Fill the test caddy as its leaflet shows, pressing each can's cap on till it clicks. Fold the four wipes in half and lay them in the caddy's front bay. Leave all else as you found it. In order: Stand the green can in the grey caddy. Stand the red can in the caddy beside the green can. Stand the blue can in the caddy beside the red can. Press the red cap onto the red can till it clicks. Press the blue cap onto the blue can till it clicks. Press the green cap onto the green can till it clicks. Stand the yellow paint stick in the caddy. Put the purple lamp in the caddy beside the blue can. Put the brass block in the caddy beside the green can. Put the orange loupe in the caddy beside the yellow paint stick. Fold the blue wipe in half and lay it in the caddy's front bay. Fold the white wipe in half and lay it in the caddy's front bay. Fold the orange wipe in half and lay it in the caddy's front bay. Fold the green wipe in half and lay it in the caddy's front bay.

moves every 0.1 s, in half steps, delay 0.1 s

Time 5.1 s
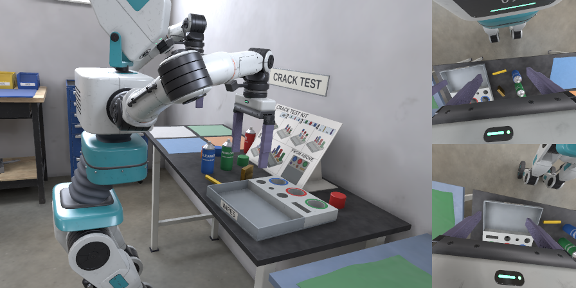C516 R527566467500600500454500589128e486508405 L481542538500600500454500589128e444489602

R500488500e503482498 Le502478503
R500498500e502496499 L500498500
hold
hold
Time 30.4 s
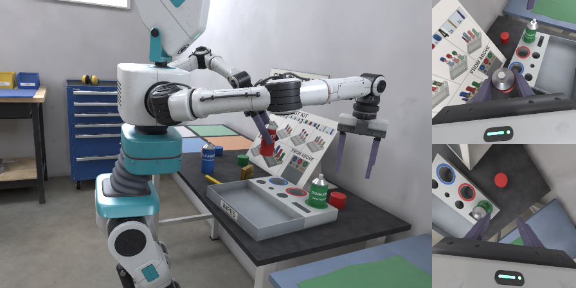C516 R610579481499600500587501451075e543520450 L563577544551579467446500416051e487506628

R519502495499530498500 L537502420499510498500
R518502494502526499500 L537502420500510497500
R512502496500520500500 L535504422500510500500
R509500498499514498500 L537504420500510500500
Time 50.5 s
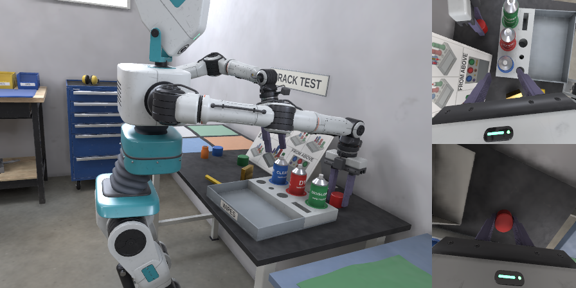C516 R615615509500600500560500420046e548538476 L559581540521595478426501433074e496511615

R500446500 L458502576
R499436498 L457504577
R497432500 L457506577e454496567
R496430498 L457504577502500503500e451496561
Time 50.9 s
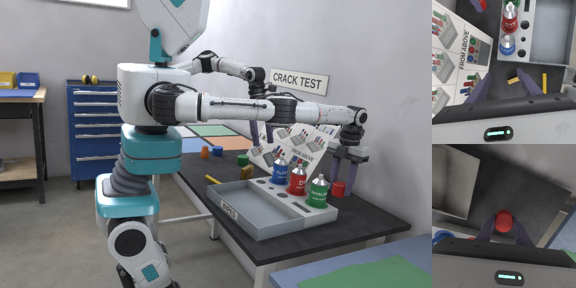C516 R615602509500600500560500420046e548531475 L550581557520596479426501433074e486510631

R493430498 L458504576e450500557
R486434498 L458504576
R474438500 L457504577502500503500
R464442500 L457504577
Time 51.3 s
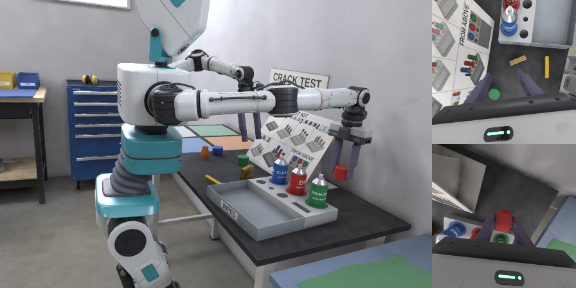C516 R612587509500600500560500420046e547523470 L540582574520596479426501433074e474511644

R458448498 L457504575502500503503
R448462498 L457504575
R440476499 L458504576e433514540
R434488501 L458504576e430512534
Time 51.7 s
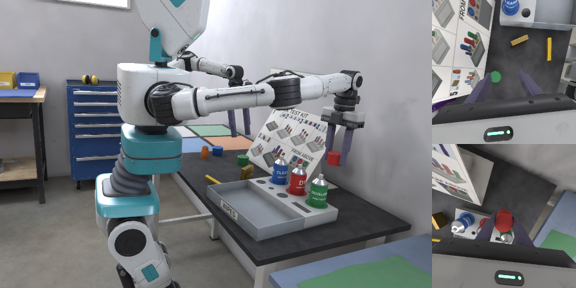C516 R602577508501600500560499420046e544518458 L531583591518596480426500433074e459514654

R430496502 L458504576502500503500e432514530
R429500500 L457504577e433522528
R429502500 L457504577e433522522
R437504501 L457506575e432520518
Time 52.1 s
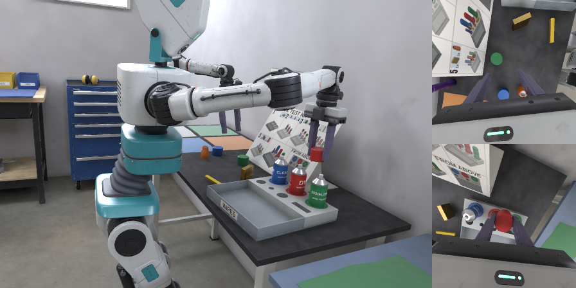C516 R587576508501600500560500420046e541517447 L521584608518597481426500433077e443518660

R449508500 L460508572502500503500
R470514501 L467522559
R488520501 L478540543
R498516501 L487554526
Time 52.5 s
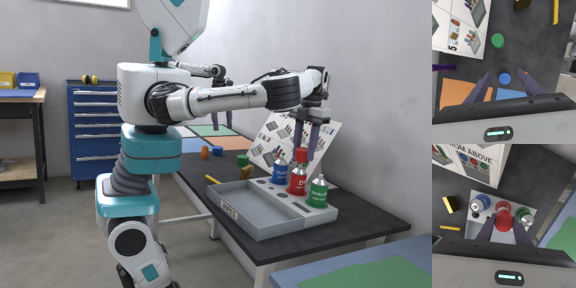C516 R577578508500600500560500420046e540518444 L513587622516597482426500433077e432524663

R500508500 L495560509
L498552501
L500536500
L500520500
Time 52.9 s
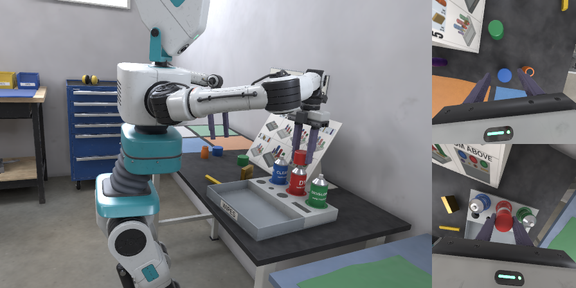C516 R577580508500600500560500420046e540518443 L512599624516597482426500433077e431527663

hold
hold
hold
R500500500500500500508
R501506502
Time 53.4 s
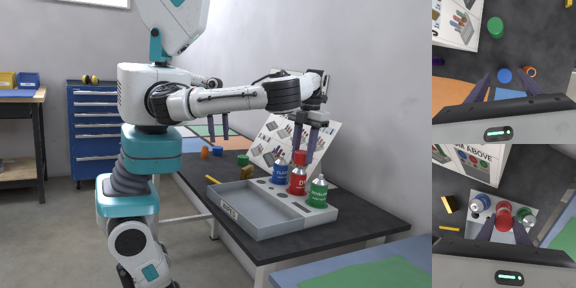C516 R577580508500600500560500420046e540518443 L512601624516597482426500433077e431527663

R501510502
R501512502
R500512500
R500512500500500500508
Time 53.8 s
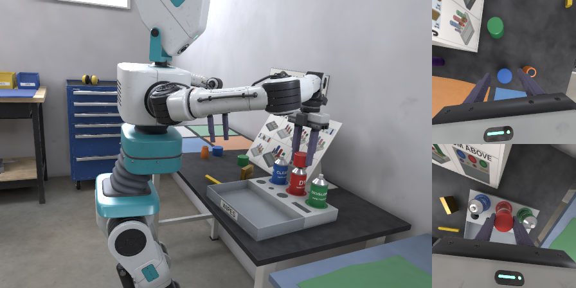C516 R577582509500600500560500420048e540519444 L512601624516597482426500433077e431527663

R500510500
R500510500500500500508
R500512500
R500512500
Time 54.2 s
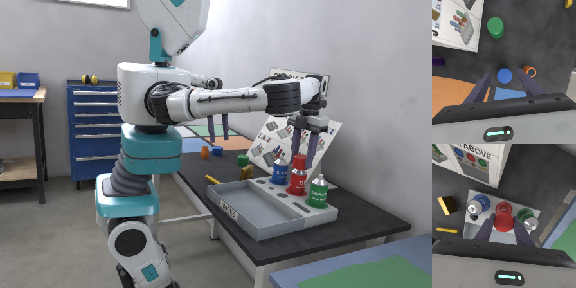C516 R577585509500600500560500420050e540520444 L512601624516597482426500433077e431527663

R500512500
R500510500500500500508
R500510500
R500512500
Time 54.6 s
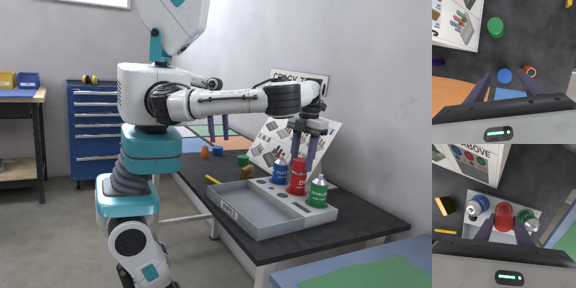C516 R577587509500600500560500420051e541521443 L512601624516597482426500433077e431527663

R500512500
R500512500
R500512500
R500500500
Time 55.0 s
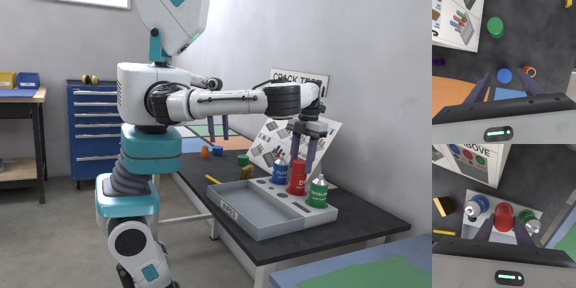C516 R577589509500600500560500420051e541522443 L512600624516597482426500433077e431527663

hold
hold
hold
hold
hold
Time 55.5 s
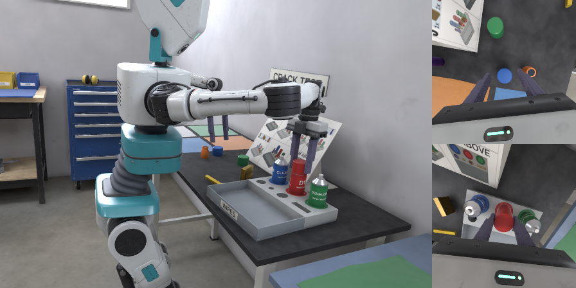C516 R577589509500600500560500420051e541522443 L512601624516597482426500433077e431527663

R500502500500500500505
R500506500
R500512500
R500518500
R500520500
R499524498
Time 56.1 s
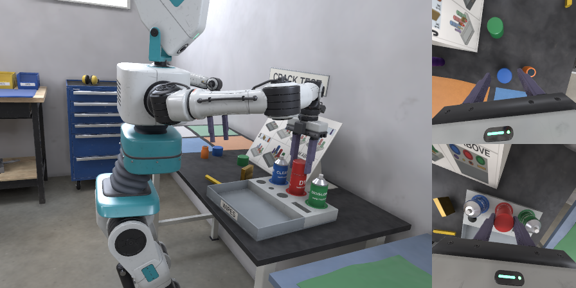C516 R577589509500600500560500420050e541522443 L511600624516597482426500433077e431527663

hold
R500524500
R500524500
R499526498
hold
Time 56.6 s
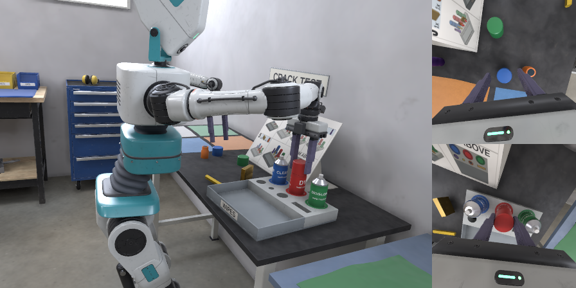C516 R577589509501600500560500420051e541522443 L511601624516597482426500433077e431527663

hold
R499528498
hold
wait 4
R502506499
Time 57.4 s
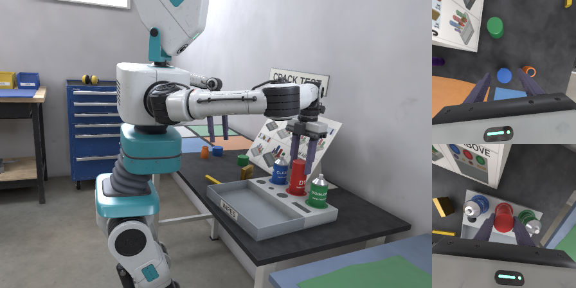C516 R577589509501600500560500420050e541523443 L511600624516597482426500433077e431527663

hold
R499502498
R499496498
R499494498
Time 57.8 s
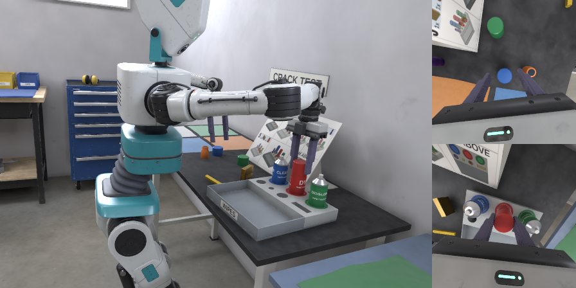C516 R577589509500600500560500420050e541522443 L512601624516597482426500433077e431527663

hold
hold
hold
hold
R500500500 L500504500
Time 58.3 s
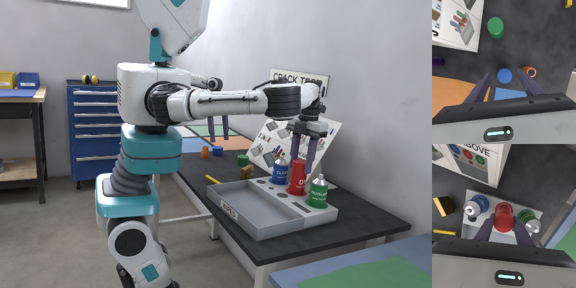C516 R577589509500600500560500420050e541522443 L512601624516597482426500433077e431527663

R500502500500500500520 L500508500500500500497
L500512500
L498514501
L498516501500500500496
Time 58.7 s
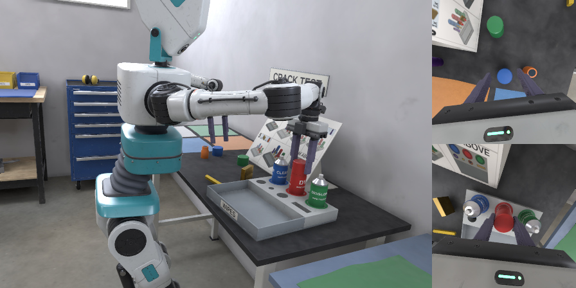C516 R577589509500600500560500420069e541522443 L512603624516597482426500433074e431528663

R500498500 L498516501
R500486500 L500518500500500500497
R500472500 L500518500
R500456500 L500516500
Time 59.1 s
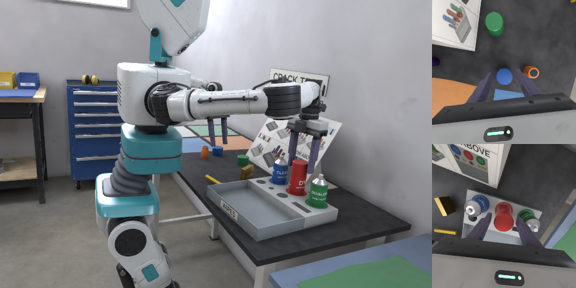C516 R578585509500600500560500420070e540521443 L512607625516597482426500433068e432529663

R500446497 L500516500
R501446489500498500500 L500518500
R505456473500494500500 L500518500
R509470453500492500500 L500516500
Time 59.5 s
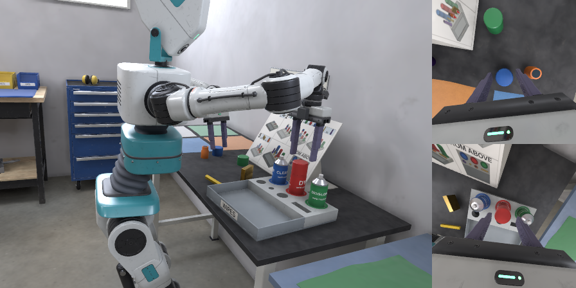C516 R578574506500600500562500422070e539517442 L512610625516597482426500433068e432530663

R510484439500490500500 L500516500
R512490432500486500500 L500518500
R511492430500486500500 L500518500
R512494437500488500500 L500516500
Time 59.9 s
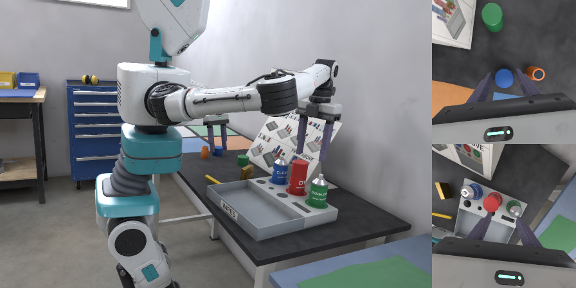C516 R581571491500600501569500428070e535519433 L512614625516597482426500433068e433531663

R511496446498490501500 L499512498
R508496458498492501500 L500510500
R505498471 L500508500
R503500485499498498500
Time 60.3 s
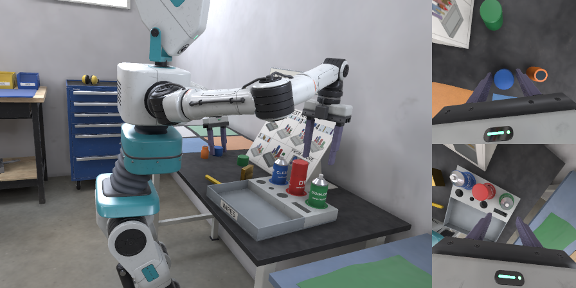C516 R582570482500600501573501432070e532520428 L512617624516597482426500433068e433532663

hold
hold
L500500500500500500497
hold
hold
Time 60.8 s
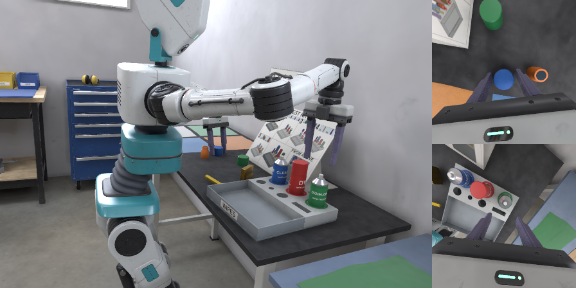C516 R583571481500600500574500432070e532520428 L511617624516597482426500433068e433532663

hold
L500500500500500500497
hold
L500500500500500500497
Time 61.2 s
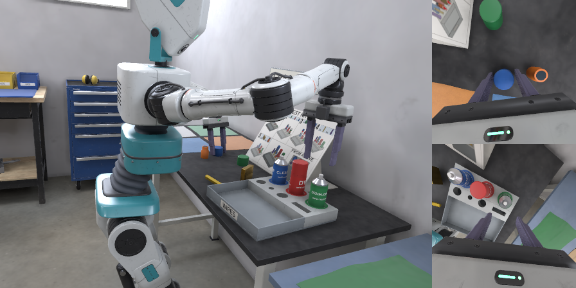C516 R583571481500600500574500432070e532520428 L511617624516597482426500433062e433532663

hold
L500500500500500500497
hold
L500500500500500500497
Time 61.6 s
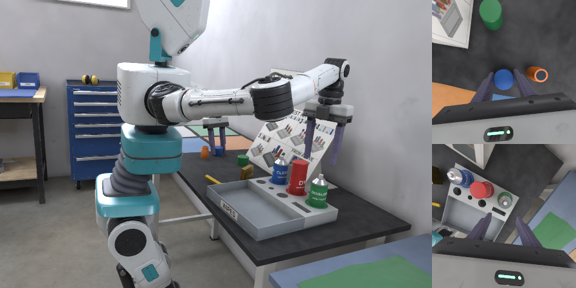C516 R583571481500600500574500432070e532520428 L511617624516597482426500433056e433532663

hold
L500500500500500500497
hold
hold
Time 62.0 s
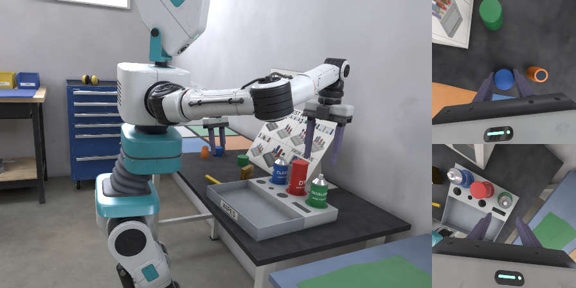C516 R583571481500600500574500432070e532520428 L511617624516597482426500433051e433532663

L500500500500500500497
hold
hold
L500482500
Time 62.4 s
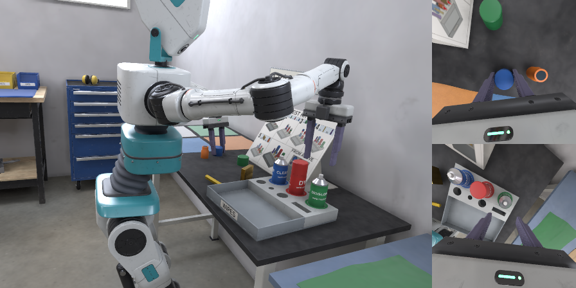C516 R583571481500600500574500432070e532520428 L511617624516597482426500433049e433532663

L501462502
L500444500
L499430498
L503424495e500474497
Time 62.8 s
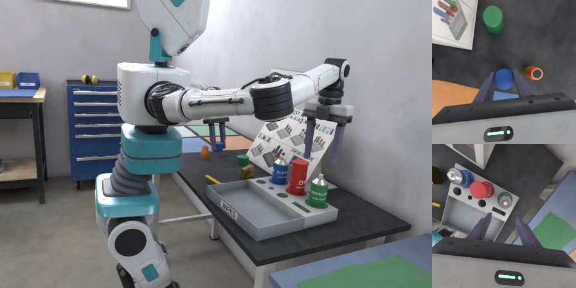C516 R583571481500600500574500432070e532520428 L512607624516597482426500433049e431529663

Re497492500 L509426485
L516436469500502500500
L524448456
L533460441500502500500
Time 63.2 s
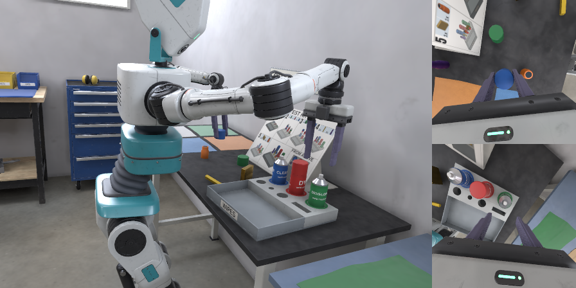C516 R583570481500600500573500432070e531519428 L514592620516597482426500433049e436523662

R500500500 L538470432500502500500
L542474427500502500500
L542474424e573468473
L542474424499502498500e569466468
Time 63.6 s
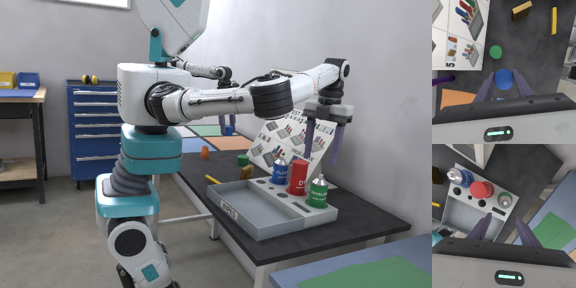C516 R583570481500600500574500432070e531519428 L523585605516597482425500434049e452517658

L540474425499504498500e567472465
L540474425e567474460
L542476424499502498500e567478455
L542478424499502498500e563478451
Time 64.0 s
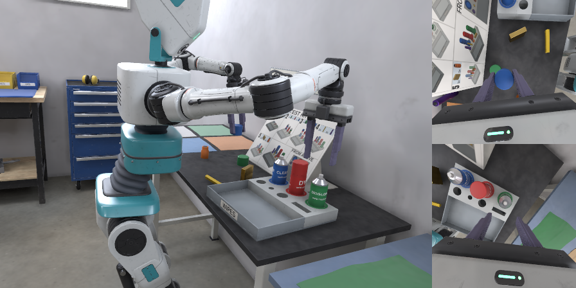C516 R583570481500600500574500432070e531519428 L532579588516597482424500436049e467511649

L543484425
L545486424499502498500
L543492423499504498500
L543496423
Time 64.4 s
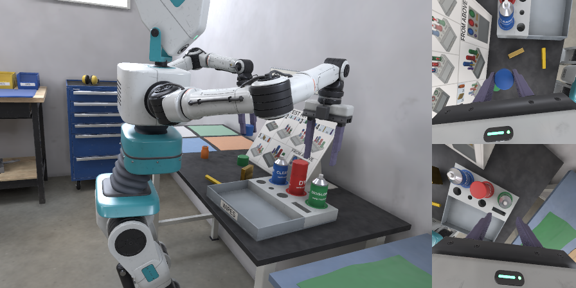C516 R583570481500600500574500432070e531519428 L542576571515597481422500437049e481508636

L546498423
L546500423
L546500423500502500500
L546500423
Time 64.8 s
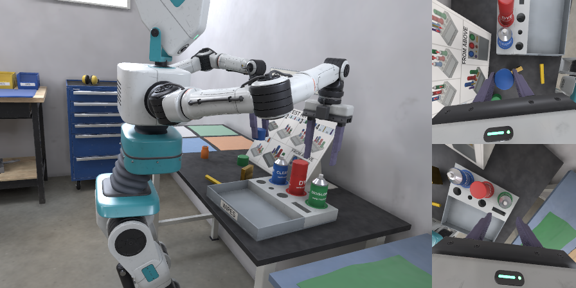C516 R583570481500600500574500432070e531519428 L552575554515597481422500438049e493508620

L546500423499502498500e535502419
L546500423
L546500426
L538504435500502497500
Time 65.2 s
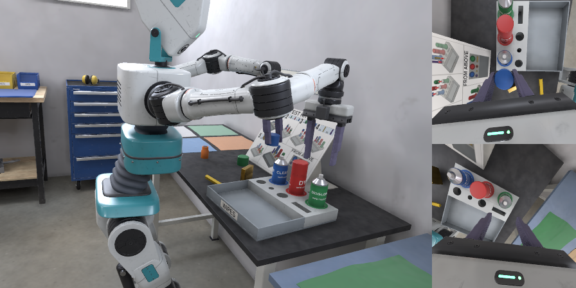C516 R583570481500600500574500432070e531519428 L562575537514597481421499439049e500510601

L530510448
L519518472
L508524491
L503516500
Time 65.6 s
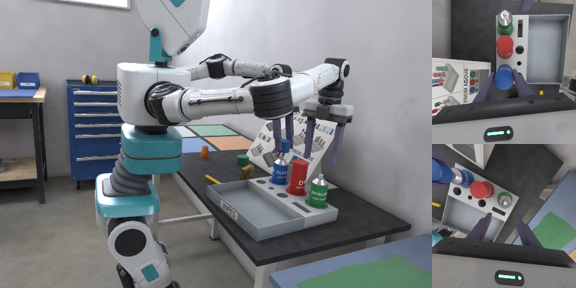C516 R583570481500600500574500432070e531519428 L567578527514597481420500440049e503514592

hold
hold
hold
L500502500
L500506500
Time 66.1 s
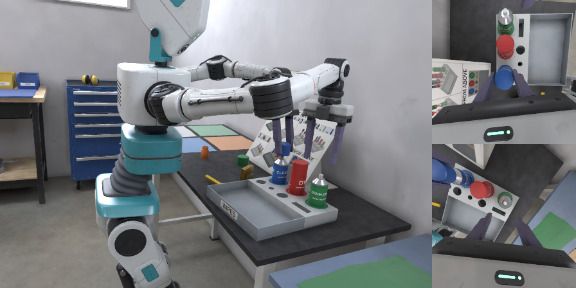C516 R583570481500600500574500432070e531519428 L567580527515597481420501439049e503514592

L500510500
L502512499
L500512500
L500512500
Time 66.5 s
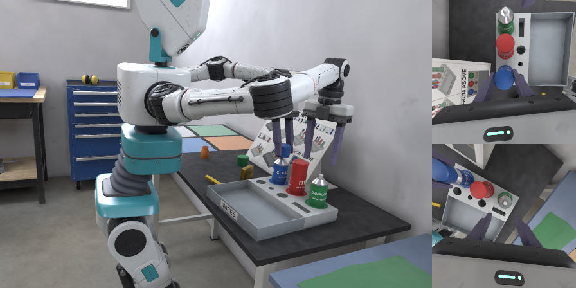C516 R583570481500600500574500432070e531519428 L568582527515597481420501439050e503515592

L500510500
L500510500
L500512500
L500512500
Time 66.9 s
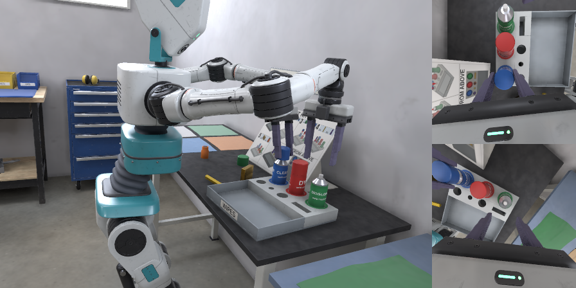C516 R583570481500600500574500432070e531519428 L567584527515597481420500440051e503516592

L500510500500500500508
L501510502
L501512502
L500512500
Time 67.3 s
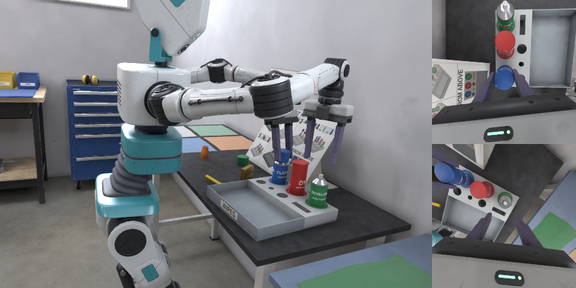C516 R583570481500600500574500432070e531519428 L567587527515597481420500440051e504518593

L500512500
L500510500
L500512500
L500514500
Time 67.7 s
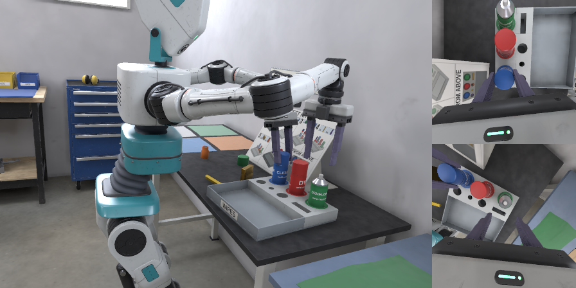C516 R582570481500600500574500432070e531519428 L567589527515597481420500439051e504518593

L500500500
hold
hold
hold
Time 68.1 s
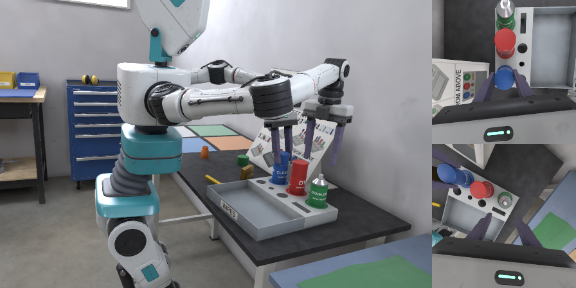C516 R583571481500600500574500432070e531519428 L567589527515597481420500439051e504518593

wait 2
L501502502500500500505
L501508502
L500514500
L501518502
L501522502
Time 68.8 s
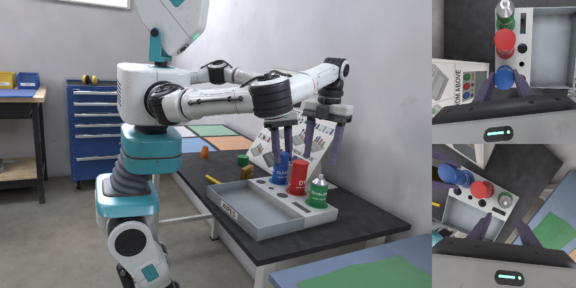C516 R582570481501600500574500432070e531519428 L567589527515597481420501439051e504518593

hold
L500524500
L501524502
hold
hold
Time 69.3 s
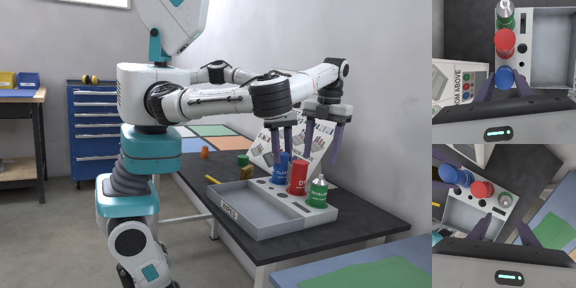C516 R582570481501600500574500432070e531519428 L567589527515597480420500439051e504519593

L501526502
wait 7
L503504500
L501504502
L501498502
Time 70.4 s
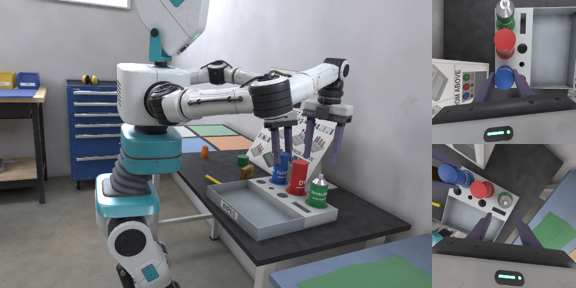C516 R583571481500600500574500432070e531519428 L568589527515597481420500440051e504519593

L498490501
L500488500
hold
hold
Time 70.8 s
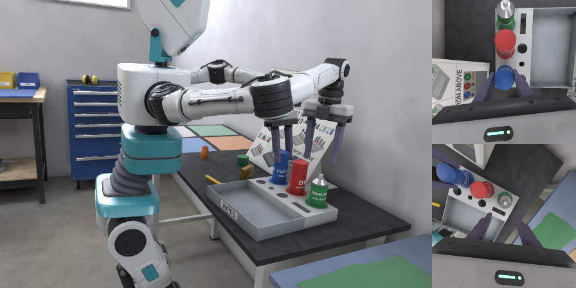C516 R583570481500600500574500432070e531519428 L567588527515597481420500440051e504518593

hold
L500504500
L500508500500500500519
hold
L500502500
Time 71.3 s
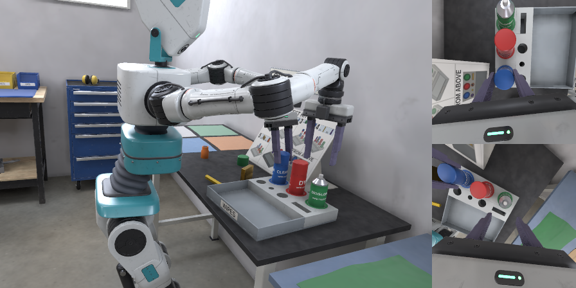C516 R583570481500600500574500432070e531519428 L568589527515597481420500440051e504519593

hold
hold
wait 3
L498498501
L500482503
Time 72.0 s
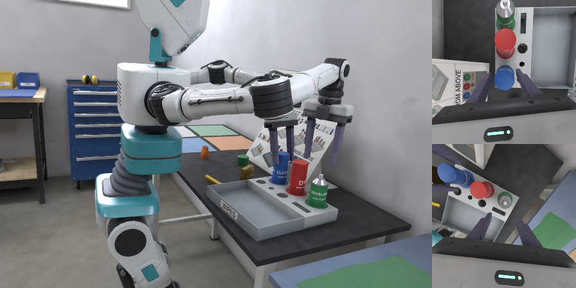C516 R583570481500600500574500432070e531519428 L567589527515597481420500440070e504518593

L498464504
L496448508
L493438513
L488444530499496498500
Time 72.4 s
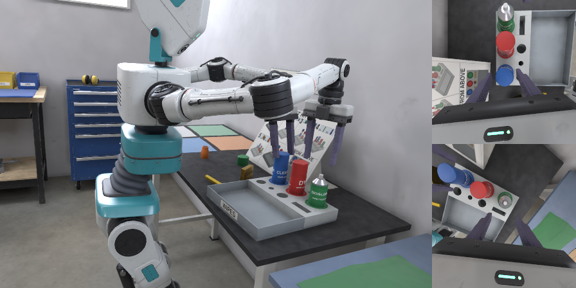C516 R583570481500600500574500432070e531519428 L567580529515597481420501439070e502513594

L483458549498494497500
L476476567496492498500
L472490578496490498500
L470496585496488498500
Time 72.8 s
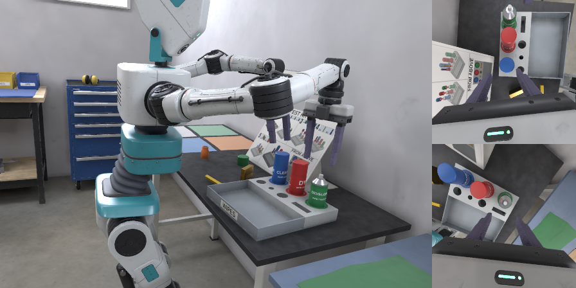C516 R583570481500600500574500432070e531519428 L562572541519596480424501435070e497508611

L470496585498488497500
L470496585498490497500
L469498583496490498500e448494576
L472498583496488498500
